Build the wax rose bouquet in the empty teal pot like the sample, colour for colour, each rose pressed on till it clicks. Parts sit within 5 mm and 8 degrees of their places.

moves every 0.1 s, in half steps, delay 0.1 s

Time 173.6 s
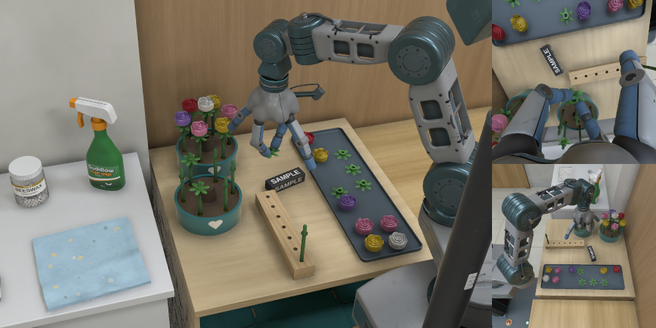C539 R518718537500600500438500422013t500484657i607500651m500516657r390500649e580638502

R395480466500508500500
R392486470500508500500
R392492474500508500500
R391500478502508501500
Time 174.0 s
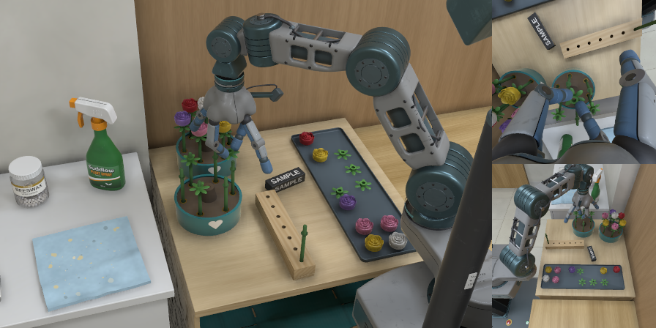C539 R493714528501600500432500426013t500484657i607500651m500516657r392500650e561643501

R392510484501508503500
R410520489
R437530496
R467526499
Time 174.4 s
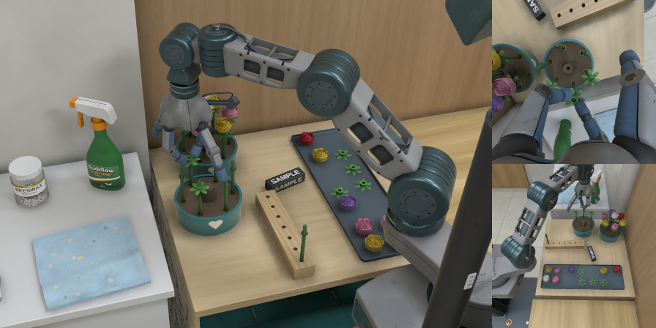C539 R472717525501600500429500429013t500484657i607500651m500516657r392500650e541653499

R489512502
R499502502
hold
hold
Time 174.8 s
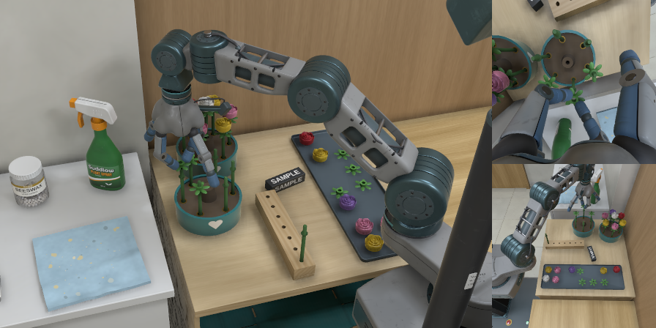C539 R469719525500600500429500429013t500484657i607500651m500516657r392500650e537656499

R502502501
R502504501
R502506501
R500510500
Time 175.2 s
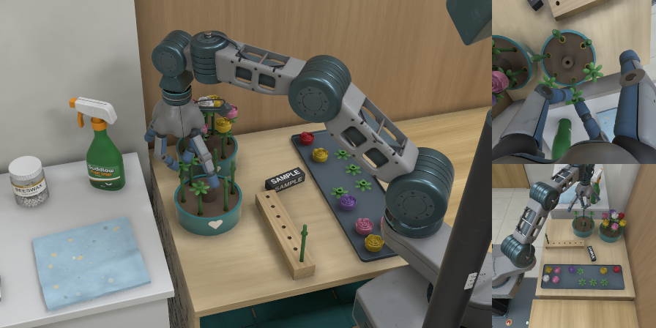C539 R469720525500600500429500429013t500484657i607500651m500516657r392500650e537656499

R500510500
R500510500
R501512498
R501512498
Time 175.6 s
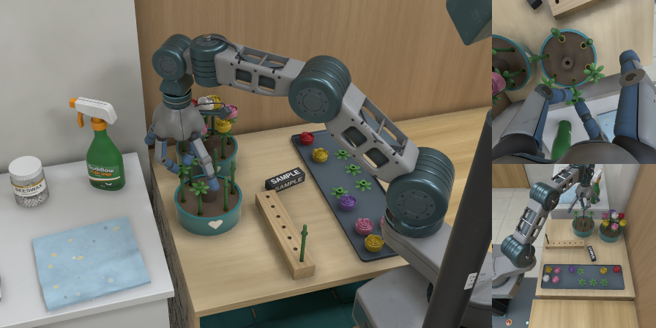C539 R469722525500600500429500429013t500484657i607500651m500516657r392500650e537657499

R501510498
R502510501
R502512501
R502512501
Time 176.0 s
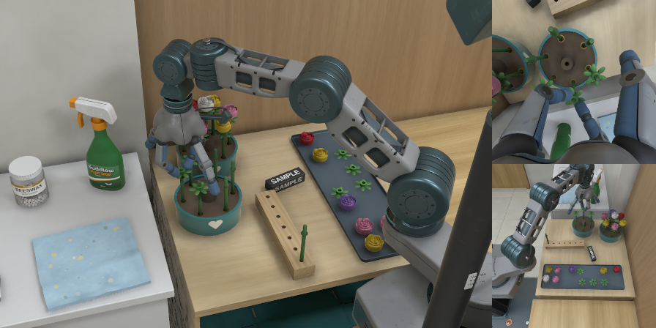C539 R469724525500600500429500429013t500484657i607500651m500516657r392500650e537657499

R500512500
R500508500
hold
hold
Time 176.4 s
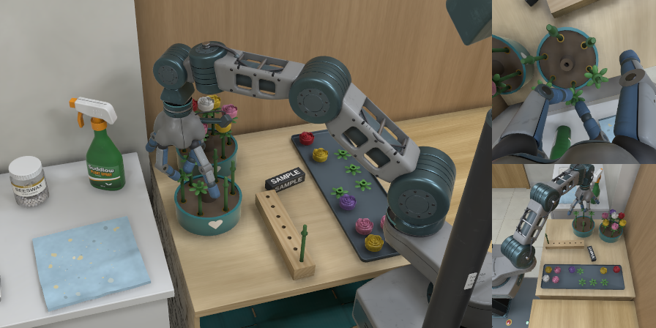C539 R470727525500600500429500429013t500484657i607500651m500516657r392500650e537657500

hold
Rt500502499i502500499m500496498r500500499
Rt500499500i508500495m500500499r493500495
Rt500495500i513500491m500506500r486500490
Rt500493501i514500489m500508501
Rr490500492
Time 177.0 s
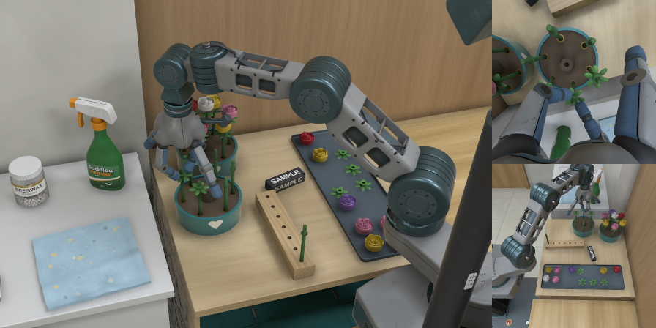C539 R470727525500600500429500429016t500482657i614500646m500517656r386500646e537657500

Ri506500495
hold
hold
hold
hold
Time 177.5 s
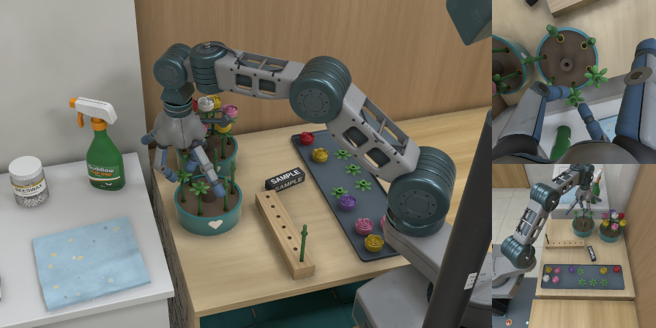C539 R470727525500600500429500429028t500477658i624500638m500523657r376500638e537657500

R500490500
R500478500
R500468500
R507464500
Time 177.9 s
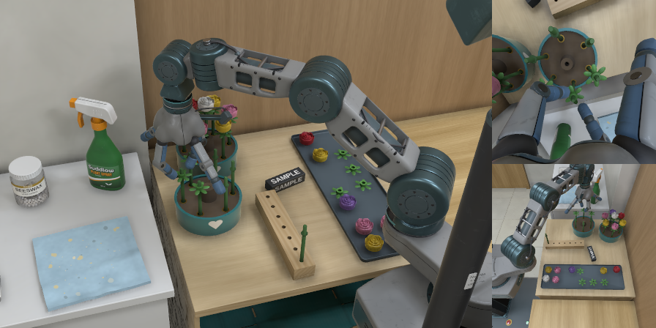C539 R470724525500600500429500429028t500476658i624500638m500523657r376500638e537657499

R533460501500498500500
R565464504501494498500
R591476509500490500500
R600492513498488499500
